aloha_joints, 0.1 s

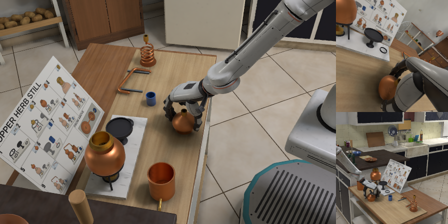R joints -34 18 126 -85 24 101, 542 257 811, 0 0 -100, 100 -1 0, 82, tips 21 12 177, 33 115 178, 9 116 178, -14 57 90, -30 56 82. Torso joints 468. Camera 59 1012 1788, 41 -56 -72, -82 -56 -3
[-0.595, 0.316, 2.197, -1.476, 0.412, 1.757, 0.60, 0.021, 0.012, 0.177, 0.033, 0.115, 0.178, 0.009, 0.116, 0.178, -0.014, 0.057, 0.090, -0.030, 0.056, 0.082, 0.468]

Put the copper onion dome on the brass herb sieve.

[-0.595, 0.301, 2.195, -1.435, 0.416, 1.710, 0.49, 0.022, 0.028, 0.176, 0.033, 0.107, 0.177, 0.009, 0.108, 0.177, -0.014, 0.057, 0.086, -0.029, 0.057, 0.078, 0.468]
